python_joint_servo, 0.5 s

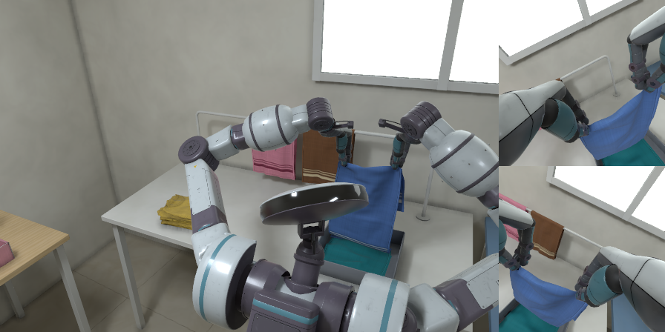R joints 131 42 -53 110 74 -101 60, 711 -116 1224, 7 16 -98, 100 5 8, 0, tips 21 50 153, 30 64 155, 6 63 154. L joints 149 42 -77 111 81 -87 70, 710 59 1206, 7 -16 -99, -100 4 -8, 0, tips 22 -46 154, 30 -64 155, 6 -63 155. Torso joints 292. Base. Camera -554 -242 1816, 78 43 -44, 46 -88 -4
right.servo_j([2.293, 0.732, -0.921, 1.920, 1.283, -1.757, 1.056])
right.gripper.move(0.000)
right.move_thumb(0.021, 0.050, 0.153)
right.move_index(0.030, 0.064, 0.155)
right.move_middle(0.006, 0.063, 0.154)
left.servo_j([2.593, 0.739, -1.352, 1.929, 1.406, -1.513, 1.218])
left.gripper.move(0.000)
left.move_thumb(0.022, -0.046, 0.154)
left.move_index(0.030, -0.064, 0.155)
left.move_middle(0.006, -0.063, 0.155)
torso.move(0.292)
base.move(0.000, 0.000, 0.000)

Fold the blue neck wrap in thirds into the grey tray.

right.servo_j([2.274, 0.749, -0.917, 1.962, 1.284, -1.756, 1.078])
right.move_thumb(0.023, 0.063, 0.149)
right.move_index(0.029, 0.053, 0.151)
right.move_middle(0.006, 0.060, 0.152)
left.servo_j([2.582, 0.752, -1.352, 1.970, 1.398, -1.513, 1.245])
left.move_thumb(0.023, -0.063, 0.148)
left.move_index(0.029, -0.051, 0.150)
left.move_middle(0.007, -0.059, 0.152)
